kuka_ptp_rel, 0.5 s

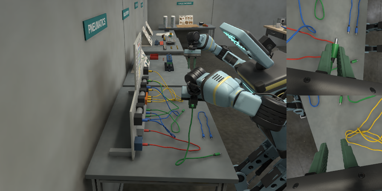R joints 142 77 -85 103 115 -109 -54, 412 -412 282, 2 24 -97, 100 -4 1, 26. L joints 144 49 -100 100 131 -76 -48, 482 162 262, -6 -50 -86, -99 13 0, 12. Torso joints 408. Base. Camera 655 1172 761, 6 -91 -40, -100 -6 -2

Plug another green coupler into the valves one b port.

R: PTP_REL {A1 -0.13, A2 -0.02, A3 -0.09, A4 0.04, A5 -0.05, A6 0.13, A7 0.00}
L: PTP_REL {A1 11.41, A2 -13.16, A3 -9.94, A4 2.74, A5 -14.58, A6 18.03, A7 55.68}
L: GRIP(0.0)
